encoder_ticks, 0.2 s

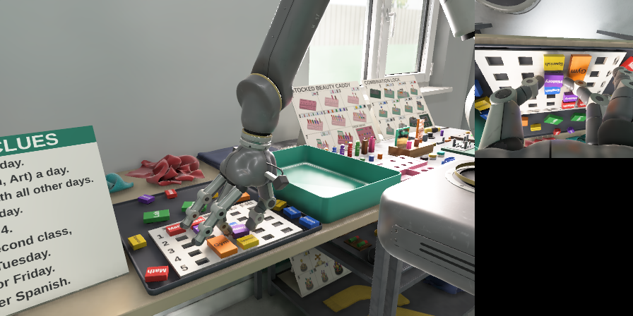R joints -24 20 3 134 7 18 -75, 434 207 49, 14 14 -98, 5 99 15, 34, tips 0 -30 176, 30 111 167, 0 27 178, -30 110 168. Torso joints 721. Base. Camera -83 562 387, 79 -54 -29, -57 -82 -3
1774,2274,2077,3577,2123,2248,1197,34,0,-30,176,30,111,167,0,27,178,-30,110,168,721,0,0,2048

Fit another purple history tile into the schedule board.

1778,2279,2081,3581,2128,2238,1197,20,0,-28,175,30,111,167,0,23,177,-30,111,168,722,0,0,2048
